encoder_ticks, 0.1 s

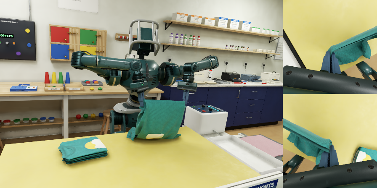R joints 114 47 -101 119 -81 75 -147, 424 -133 1058, 22 17 -96, 62 -79 0, 3. L joints 122 46 -110 119 -78 69 -148, 428 134 1061, 23 -17 -96, -61 -79 -1, 3. Torso joints 396. Base. Camera 1394 -549 1368, -90 37 -23, 37 93 8
3350,2587,898,3401,1126,2896,375,3,3441,2571,794,3396,1163,2833,359,3,396,0,0,2048

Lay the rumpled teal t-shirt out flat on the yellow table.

3313,2574,882,3363,1087,2866,375,0,3403,2552,777,3361,1120,2803,370,0,396,0,0,2048
